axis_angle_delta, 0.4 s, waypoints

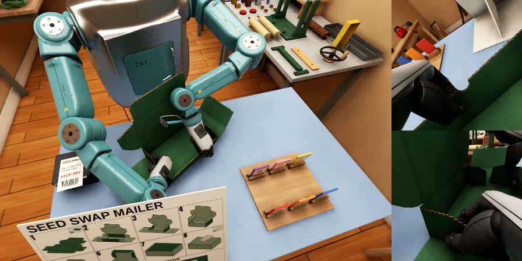R 420 -166 29, -70 -18 -69, -25 97 0, 0, tips 15 39 124, 21 51 126, 5 52 125. L 496 -3 52, 1 0 -100, -98 -19 -1, 0, tips 14 -42 122, 17 -53 124, 5 -54 123. Base. Camera 760 -196 667, -48 31 -82, 54 84 0

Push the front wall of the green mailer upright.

right position: -0.7 0.5 -0.2; rotation: -0.10 0.56 -0.82 3.6; thumb: 0.1 2.5 -1.1; index: -0.2 -1.9 -0.9; middle: 0.0 -0.6 -0.3
left position: 0.0 0.2 -0.5; rotation: 0.11 0.13 -0.99 3.1; thumb: 0.4 -1.9 -0.9; index: 0.3 1.7 -0.8; middle: 0.0 0.6 -0.3
base: 0.0 0.0 0.0
